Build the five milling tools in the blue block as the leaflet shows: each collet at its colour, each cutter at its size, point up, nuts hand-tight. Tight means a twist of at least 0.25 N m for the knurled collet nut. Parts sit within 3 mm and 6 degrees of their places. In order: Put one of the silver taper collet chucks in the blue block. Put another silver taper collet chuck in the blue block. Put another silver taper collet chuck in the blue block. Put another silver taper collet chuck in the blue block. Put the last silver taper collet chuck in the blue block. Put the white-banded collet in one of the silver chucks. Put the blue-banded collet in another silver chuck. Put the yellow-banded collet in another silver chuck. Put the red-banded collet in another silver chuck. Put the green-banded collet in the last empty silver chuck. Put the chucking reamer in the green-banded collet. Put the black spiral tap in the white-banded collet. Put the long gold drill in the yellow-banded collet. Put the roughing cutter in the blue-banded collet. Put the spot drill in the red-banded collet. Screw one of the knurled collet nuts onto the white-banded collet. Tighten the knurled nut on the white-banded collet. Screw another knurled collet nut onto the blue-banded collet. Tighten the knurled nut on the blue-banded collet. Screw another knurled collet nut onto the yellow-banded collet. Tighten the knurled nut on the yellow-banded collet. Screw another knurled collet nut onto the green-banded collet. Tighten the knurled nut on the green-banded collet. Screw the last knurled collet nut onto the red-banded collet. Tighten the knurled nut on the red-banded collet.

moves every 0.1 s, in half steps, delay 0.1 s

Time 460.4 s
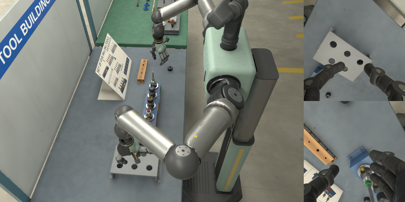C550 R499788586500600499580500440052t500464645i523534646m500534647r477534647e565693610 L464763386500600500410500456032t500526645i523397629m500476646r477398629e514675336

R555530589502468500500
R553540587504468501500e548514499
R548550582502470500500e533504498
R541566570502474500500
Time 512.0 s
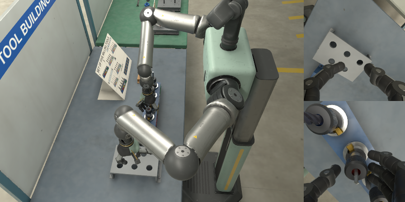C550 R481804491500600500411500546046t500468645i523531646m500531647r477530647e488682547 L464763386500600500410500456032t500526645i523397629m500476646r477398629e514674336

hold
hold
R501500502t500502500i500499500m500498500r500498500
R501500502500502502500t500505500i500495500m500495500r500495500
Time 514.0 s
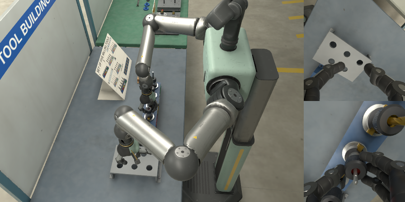C550 R480804491500600500594500534033t500476644i523517645m500527647r477517645e491700557 L464763386500600500410500456032t500526645i523397629m500476646r477398629e514674336

R507500506500610498500
R507502506500608498500
R505502503500606498500m500489497
R505500503500608498500e498500493
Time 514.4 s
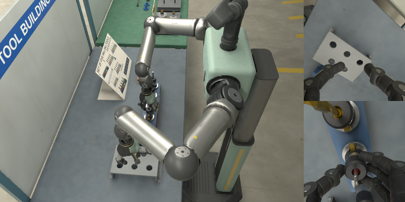C550 R480804491500600500593500464033t500477644i523517645m500527647r477517645e492703558 L464763386500600500410500456032t500526645i523397629m500476646r477398629e514674335

R505500503500608498500e497494495
R506500501500608500500
R506500501500608500500t500511497i500499500m500487497r500499500e499498498
R506500501500606498500e497494495
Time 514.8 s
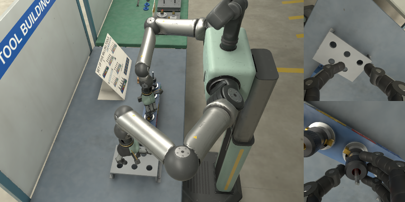C550 R480805492500600500538500408033t500477644i523517645m500528647r477517645e492705558 L464763386500600500410500456032t500526645i523397629m500476646r477398629e514674335

R506500501499606498500e500506498
R504500499499608498500e499498498
R504500499500606500500e497496495
R504500499500608500500e500502500
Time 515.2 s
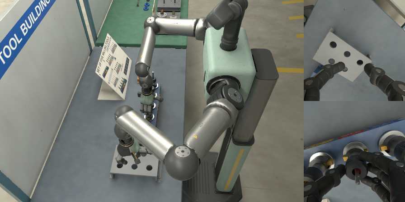C550 R481805492500600500461500408033t500478644i523517645m500528647r477517645e492704558 L464763386500600500410500456032t500526645i523397629m500476646r477398629e514675335

R502500500500608500500e499496498
R500500500500602498500
R500500500500584498500e501508502
R500500502498562500500
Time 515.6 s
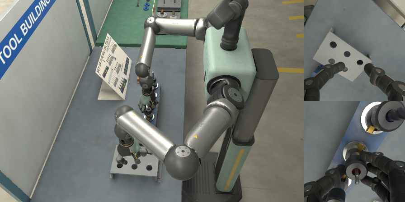C550 R481805492501600500408501462033t500477644i523517645m500528647r477517645e492704558 L464763386500600500410500456032t500526645i523397629m500476646r477398629e514674336

R500500502500534502500
hold
hold
hold
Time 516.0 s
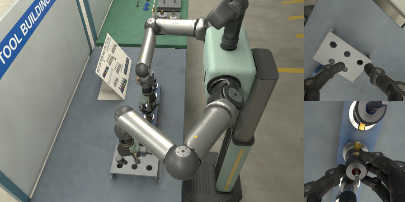C550 R481805491500600500402500482033t500477645i523517645m500528647r477517645e492705558 L464763386500600500410500456032t500526645i523397629m500476646r477398629e513674336

R499500504500498500500t500505498m500493498
R499498504500494500500t500501500m500499500
R499498504500482500500t500499500i500501500m500501500r500501500
R500500502500464500500
R500500502500438502500t500499500i500502500m500501500r500502500
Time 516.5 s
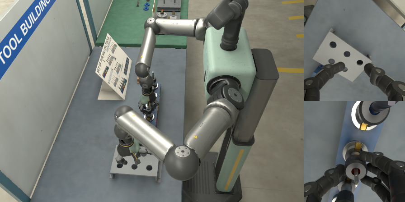C550 R481805492500600500404500473035t500475645i523517645m500529647r477517645e492705558 L464763386500600500410500456032t500526645i523397629m500476646r477398629e513674336

R501498502500416502500i500502500m500502500r500502500e495480495
R501498502500402502500t500495500i500506501m500505500r500506501
R502498500500392500500t500492500i500510501m500506500r500511501
R504498501500390500500i500510502m500504500e493472488
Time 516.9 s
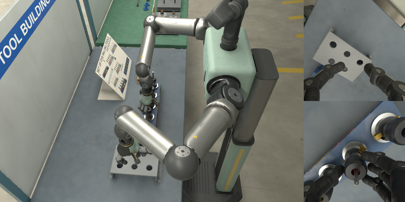C550 R481805492500600500439500421041t500473645i523521645m500531647r477521645e492701557 L464763386500600500410500456032t500526645i523397629m500476646r477398629e513674336

R504498501500388502500t500496500m500501500r500508501
R504498501500388502500i500504501m500499500
R502498500500388502500i500502500m500498500
R502500500500388502500m500497500e494472484
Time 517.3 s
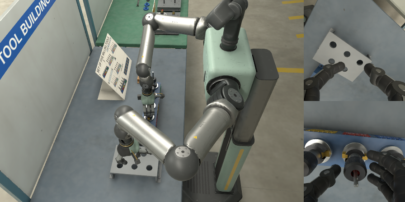C550 R481805492500600500519500402048t500468645i523529647m500533647r477530646e490696555 L464763386500600500410500456032t500526645i523397629m500476646r477398629e514675335

R502500500500390500500i500501500
R502498500500390500500
R501498502500390502500r500501500
R504498501500388502500e496468485
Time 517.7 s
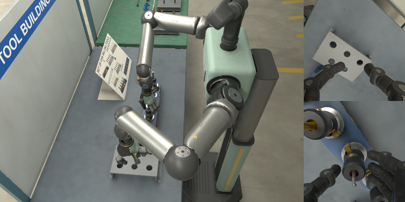C550 R481805492500600500585500448046t500468645i523530647m500531647r477530646e489690552 L464763386500600500410500456032t500526645i523397629m500476646r477398629e514674336

R504500501500390502500
R501498502500388502500e499494496
R503498503500390502500
R501498502500390502500e500504500
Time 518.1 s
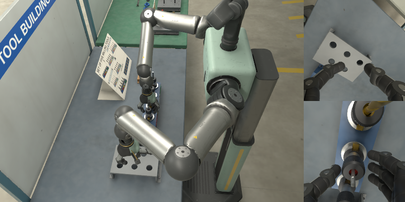C550 R481805492500600500596500527046t500468645i523530647m500531647r477531646e489686549 L464763386500600500410500456032t500526645i523397629m500476646r477398629e514674336

R501498502500388502500
R504500501500390502500e500510500
R502498500500388502500
R503498503500388502500e500504500
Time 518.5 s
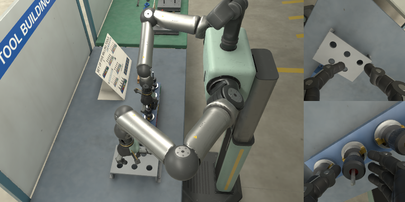C550 R481805491500600500544500590046t500468645i523530647m500531647r477531646e489686549 L464763386500600500410500456032t500526645i523397629m500476646r477398629e514674336

R501498502500388502500e500504500
R504500501500390502500
R501500502500390502500e499500496
R502498500500390502500
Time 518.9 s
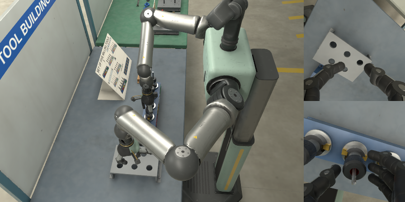C550 R481805492500600500463500593046t500468645i523530647m500531647r477531646e489685549 L464763386500600500410500456032t500526645i523397629m500476646r477398629e514675335

R504500501500392502500
R502498500500410502500
R503498503500440500500
R503498503500468500500
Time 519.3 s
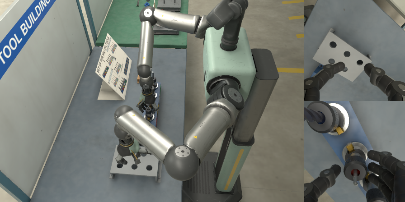C550 R481805492500600500411500546046t500468645i523530647m500531647r477531646e488683547 L464763386500600500410500456032t500526645i523397629m500476646r477398629e514674336

hold
hold
R500498502t500502500i500498500m500497500r500499501
Rt500505500i500495500m500494500r500495501
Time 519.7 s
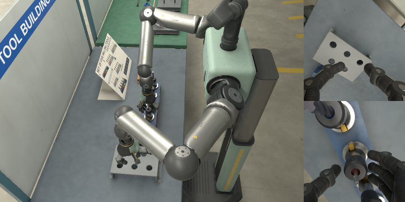C550 R481805492500600500407500538046t500468645i523530647m500531647r477531646e488682546 L464763386500600500410500456032t500526645i523397629m500476646r477398629e514674336

R501498502500504500500i500495500r500492500
R501498502500512500500t500505500i500495500m500494500r500494500
R501500502500532500500t500505500i500495500m500499500r500494500
R504500501500556500500t500505500i500495500m500499499r500496500
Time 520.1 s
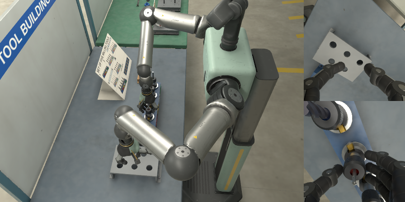C550 R480805492500600500410500544036t500472645i523525647m500526647r477524647e488682546 L464763386500600500410500456032t500526645i523397629m500476646r477398629e514674336

R503500503500582500500t500503500i500499500m500497499r500499500
R501498502500600500500t500506498i500498499m500493498r500498499
R501500504500606498500t500511496i500496498m500490497r500496498
R500500502500608498500t500512496m500490498r500495498
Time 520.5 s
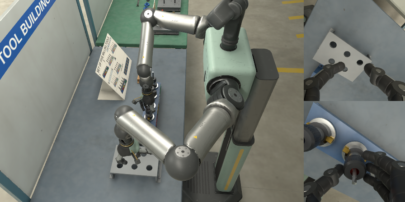C550 R481805492500600500454500589034t500474645i523522646m500526647r477521646e489687550 L464763386500600500410500456032t500526645i523397629m500476646r477398629e514674336

R499498504500608500500t500513496i500495499m500489498r500495499
R501498504500606500500e503522511 Le495502503
R501500504500606500500
R501500504500606498500m500487497
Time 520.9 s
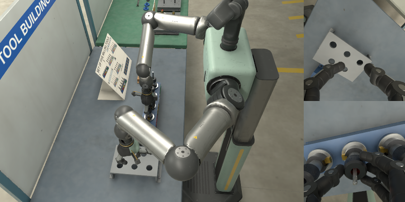C550 R481805491500600500532500595033t500476645i523517645m500526647r477516645e490692553 L464763386500600500410500456032t500526645i523397629m500476646r477398629e513675335

R502500507500608498500
R502500507500608498500
R502500507500608500500e504520507
R505500505500608500500
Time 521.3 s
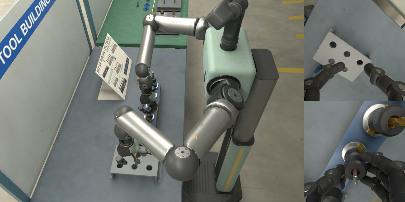C550 R480805491500600500590500543033t500476645i523517645m500526647r477516645e491698556 L464763386500600500410500456032t500526645i523397629m500476646r477398629e513675335

R505500505500606498500
R505500505500608498500
R505500505500610498500
R505500505500606498500e500502500
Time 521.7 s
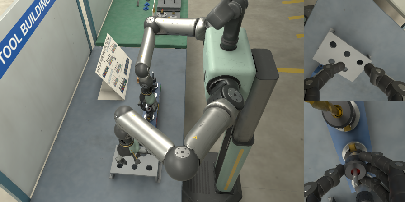C550 R480805491500600499589500455033t500476645i523517645m500526647r477516645e493705558 L464763386500600500410500456032t500526645i523397629m500476646r477398629e513675335

R505500505500606498500e496490493
R503500503500608498500
R503500503500608498500e499504496
R505500503500606498500e497492495
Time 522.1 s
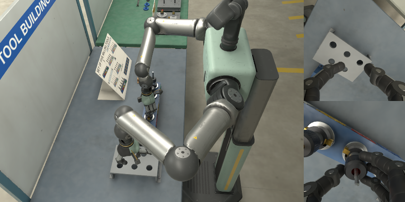C550 R480805492500600500538500408033t500476644i523517645m500527647r477516645e492704558 L464763386500600500410500456032t500526645i523397629m500476646r477398629e514675335

R505500503500606500500
R506498501500606500500i500498499m500485496r500498499e499498498
R504498501500606498500e497496495
R504500501500606498500
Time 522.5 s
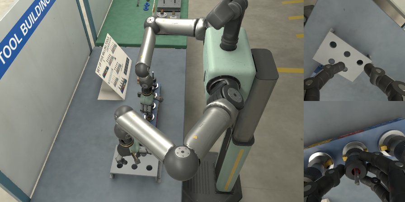C550 R480805492500600500461500408033t500477644i523517645m500527648r477515645e492704558 L464763386500600500410500456032t500526645i523397629m500476646r477398629e514675335

R502498500500608500500e499498498
R502498500500602500500e497492495
R501498502500584500500
R500498502500562500500t500509497i500499500m500486497r500501501
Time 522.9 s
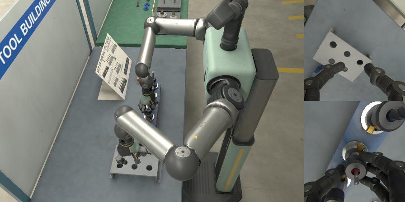C550 R481805492500600500408500461033t500476644i523516645m500527647r477514644e492703558 L464763386500600500410500456032t500526645i523397629m500476646r477398629e514675335

R500498502500534500500t500508498i500500501m500487497r500502501
hold
Rt500510497i500499500m500487497r500501500
Rt500512497r500499500
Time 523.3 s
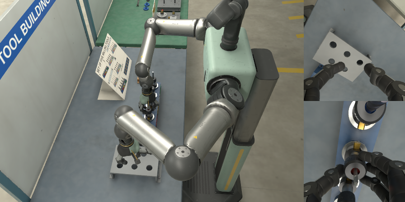C550 R481805492500600500402500481033t500476645i523516645m500526647r477515645e493705558 L464763386500600500410500456032t500526645i523397629m500476646r477398629e513675335

R501500502t500510497m500490497
Rt500503499m500497499r500499500
R501500502500496500500t500499500i500501500m500501500r500501500
R501498502500482500500r500502500
R501498502500464500500t500499500i500502500m500501500e497488497
R501500502500438500500t500499500i500502500m500501500r500502500
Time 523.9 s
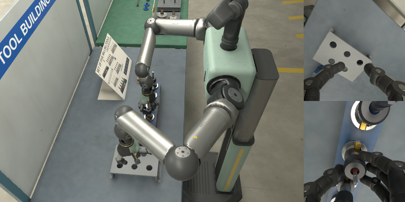C550 R481805492500600500404500472036t500474645i523517645m500527647r477516645e493705558 L464763386500600500410500456032t500526645i523397629m500476646r477398629e513675335

R502500500500416502500t500497500i500504500m500503500r500504500
R502498500500402502500t500493500i500509501m500506500r500510501e494480490
R504498501500398500500t500492500i500511501m500505499r500512501
R504498501500394500500t500495500i500509501m500502499r500510501e494476490
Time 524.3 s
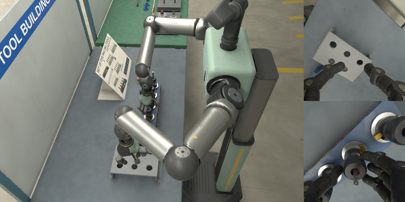C550 R480805492500600500439500421044t500470645i523523646m500531647r477522645e492701557 L464763386500600500410500456032t500526645i523397629m500476646r477398629e513675335

R502498500500394502500t500499500i500506501r500506501
R502498500500394502500m500499500r500503501e493474486
R503500503500396500500i500502500m500499500
R501498502500394500500r500501500
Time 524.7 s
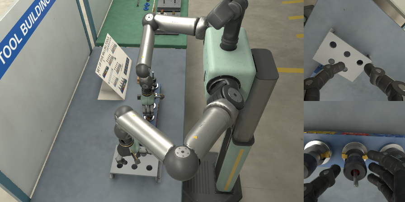C550 R480805492500600500513500401047t500467645i523530647m500532647r477530647e490696555 L464763386500600500410500456032t500526645i523397629m500476646r477398629e513675335

R502498500500394502500r500501500e495472488
R504498501500394502500
R502498500500396502500
R502500500500394502500
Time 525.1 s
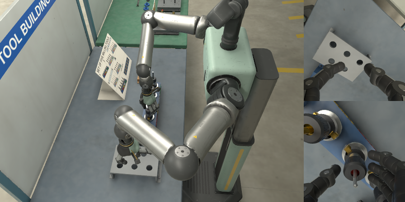C550 R480805492500600500585500448046t500467645i523531647m500531647r477531647e489690551 L464763386500600500410500456032t500526645i523397629m500476646r477398629e513674335

R502498500500396502500e496474483
R504498501500396500500e498490491
R501498502500396502500
R503500503500394502500e500504500
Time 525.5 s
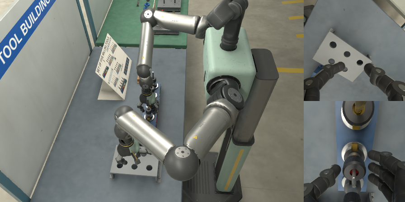C550 R481805492500600500599500514046t500467645i523531647m500531647r477531647e489687549 L464763386500600500410500456032t500526645i523397629m500476646r477398629e513675335

R503498503500396502500e500502500
R501498502500396502500e499496496
R501498502500396502500e500502500
R502500500500396502500
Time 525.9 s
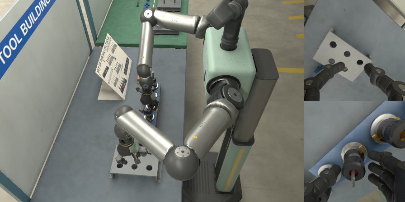C550 R480805492500600500560500580046t500467645i523531647m500531647r477531647e489686549 L464763386500600500410500456032t500526645i523397629m500476646r477398629e513675335

R502500500500394502500e500508500
R502498500500394502500
R503498503500396502500e500502500
R503498503500394502500e500502500
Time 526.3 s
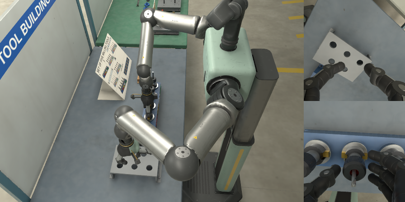C550 R480805492500600500486500599046t500467645i523531647m500531647r477531647e489686549 L464763386500600500410500456032t500526645i523397629m500476646r477398629e514675335

R504498501500398502500
R501498502500416502500
R502498500500440502500
R504500501500468500500
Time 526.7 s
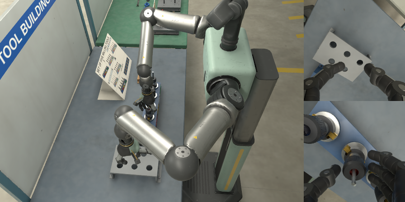C550 R480805492500600500427500568046t500467645i523531647m500531647r477531647e489684548 L464763386500600500410500456032t500526645i523397629m500476646r477398629e514675335

hold
hold
hold
hold
Rt500504500i500497500m500496500r500496500
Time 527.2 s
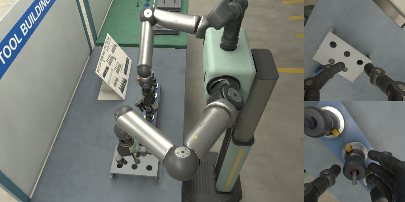C550 R481805492500600500421500561046t500467645i523531647m500531647r477531647e488684547 L464763386500600500410500456032t500526645i523397629m500476646r477398629e514675335

Rt500507500i500493500m500493500r500493500
R501498502500504500500t500510500i500490500m500490500r500490500
R501498502500512500500t500512500i500488500m500489500r500489500
R501500502500532500500t500504500i500499500m500499500r500499500
R501500502500558500500t500512495i500497498m500493497r500497498
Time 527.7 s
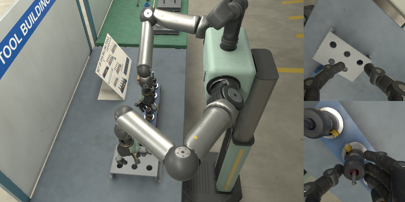C550 R481805492500600500424500564034t500474646i523522647m500526647r477522647e488684548 L464763386500600500410500456032t500526645i523397629m500476646r477398629e514675335

R501500502500584500500t500524489i500493496m500486495r500492496
R501500504500602498500t500532484i500487495m500481494r500486495
R501500506500608498500t500529486m500479493
R501500506500610498500t500529486i500490497m500473491r500491497
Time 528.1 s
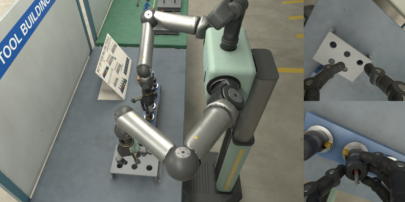C550 R481805491500600500481500598032t500478644i523515643m500528647r477513643e489690552 L464763386500600500410500456032t500526645i523397629m500476646r477398629e514675335

R502498507500610498500t500529486r500494498e503524513
R504498507500612500500i500492498
R504500507500610500500
R504498507500610498500
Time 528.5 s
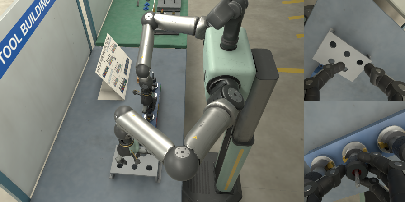C550 R480805491500600500551500586032t500478644i523514644m500528647r477512643e490694554 L463763386500600500410500456032t500526645i523397629m500476646r477398629e513674335

R504500507500610498500e503520505
R504500507500612498500
R505498505500610498500
R505500505500610498500
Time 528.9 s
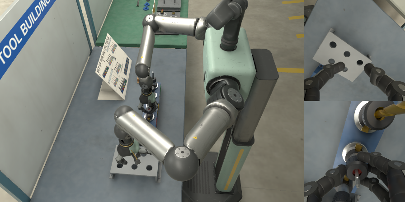C550 R480805491500600500598500521031t500479644i523514644m500528647r477512643e491699556 L464763386500600500410500456032t500526645i523397629m500476646r477398629e514675335

R505500503500610500500
R505500503500608500500e505520505
R506500501500612498500e499498498
R504498501500612498500
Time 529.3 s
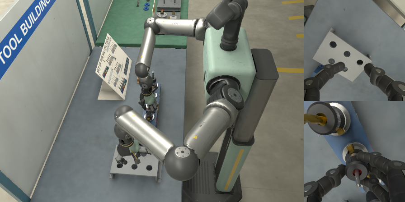C550 R480805492500600500582500443031t500479644i523514644m500528647r477512643e492705558 L464763386500600500410500456032t500526645i523397629m500476646r477398629e514675335

R504498501500610500500e500502500
R506498501500610500500e497492495
R504498501500612500500
R502498500500606500500e500502500
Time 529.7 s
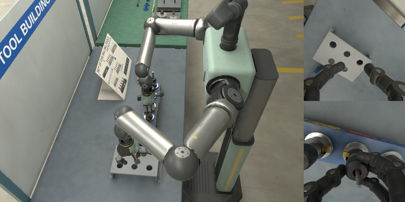C550 R480805492500600500514500401031t500479644i523512644m500528647r477513644e492704558 L464763386500600500410500456032t500526645i523397629m500476646r477398629e514675335

R502498500500582500500t500527487i500498499m500472490r500489496e497488497
R501500502500480500500e500506498
hold
hold
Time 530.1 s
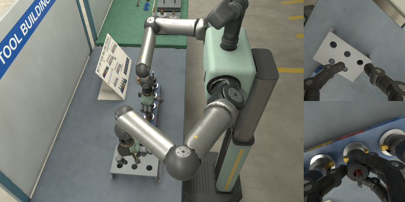C550 R481805492500600500476500403031t500480643i523510643m500529647r477513644e492704558 L464763386500600500410500456032t500526645i523397629m500476646r477398629e514675335

R502498500m500470490r500492497
hold
Rt500519492m500478494r500494498
Rt500506498i500499500m500493499r500498499
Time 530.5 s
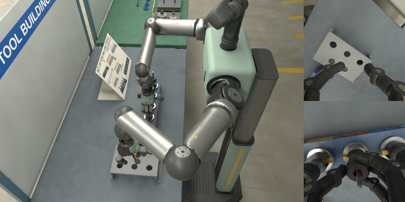C550 R481805492500600500483500401033t500479644i523510643m500529647r477513644e493705558 L464763386500600500410500456032t500526645i523397629m500476646r477398629e514675335

R502496500t500499500i500501500m500501500r500501500
hold
R502496500i500502500m500501500r500501500
R502494500t500499500i500502500r500501500
R502488500t500497500i500505500m500503500r500504500
R502468500500496500500t500491500i500514501m500506499r500513501e495466497
R502444500500494500500t500488501i500523502m500509499r500520501e493440496
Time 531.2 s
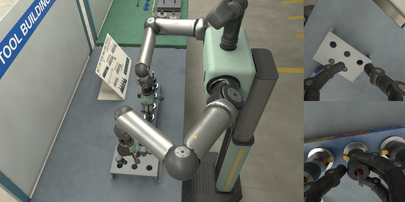C550 R481804492500600500483501401039t500477644i523514644m500533648r477517645e492705558 L464763386500600500410500456032t500526645i523397629m500476646r477398629e514675335

R504420499498492501500t500486501i500528502m500512499r500525501e496416501 Le495502503
R506410508500490500500t500486501i500520502r500518501e504410509
R504410526500488500500t500487501i500512501m500509500e517418525
R504416542500488500500t500491500i500504500m500504500e528418536
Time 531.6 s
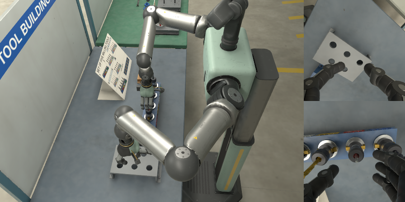C550 R481787493500600500490500400065t500462645i523541646m500545647r477541646e492688559 L464763386500600500410500456032t500526645i523397629m500476646r477398629e514675335

R505420555500488500500m500501500e537424542
R505430555500492500500m500498500e540446547
R505446548500494498500m500497500e535464541
R504462534m500497500e525468523
